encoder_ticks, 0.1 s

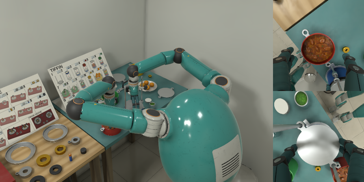R joints 117 30 -84 90 102 -83 -72, 443 53 935, -2 -1 -100, -91 42 2, 109, tips 0 -65 146, 12 61 147, -12 62 147. L joints 107 83 -83 124 -80 80 38, 410 240 948, 1 0 -100, 91 -42 1, 126, tips 0 75 146, 12 -74 147, -12 -74 147. Torso joints 438. Base. Camera -633 823 1945, 66 -49 -57, -59 -81 0
3374,2393,1092,3069,3207,1107,1224,109,0,-65,146,12,61,147,-12,62,147,3266,2992,1101,3455,1140,2963,2484,126,0,75,146,12,-74,147,-12,-74,147,438,0,0,2048

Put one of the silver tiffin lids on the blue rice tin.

3368,2390,1089,3070,3200,1112,1224,94,0,-48,148,12,51,149,-12,50,148,3266,2993,1101,3456,1140,2963,2484,126,0,75,145,12,-74,146,-12,-73,146,439,0,0,2048
